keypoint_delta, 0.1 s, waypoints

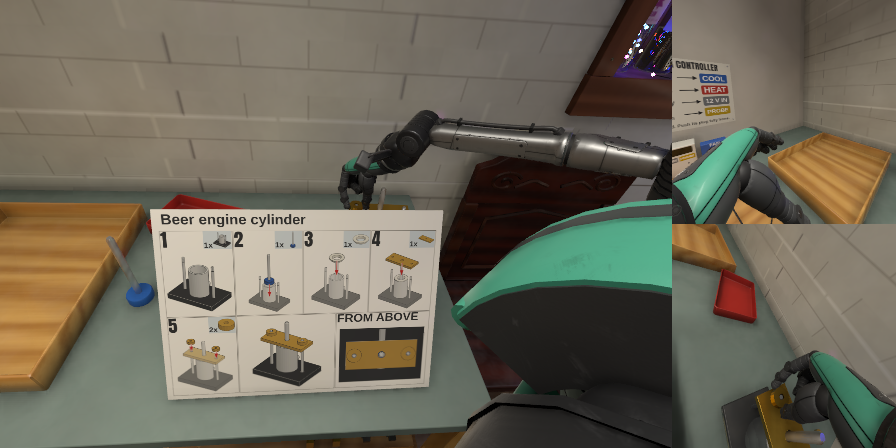R 69 412 545, 2 100 -1, -64 2 77, 4, tips 0 34 125, 30 60 126, 6 45 75, -10 41 67, -21 40 60. L -479 351 85, -9 67 73, 87 41 -27, 96, tips 15 12 123, 21 -106 124, 4 -106 125, -13 -107 122, -28 -104 102. Base. Head -41 37. Camera 555, 4 65 75, 100 -6 0

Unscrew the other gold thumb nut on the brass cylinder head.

R501500501501501496494501502t498496500i501505500m500500499r500500499l500500499 L500500501500499499500500499 B500500500 E501500
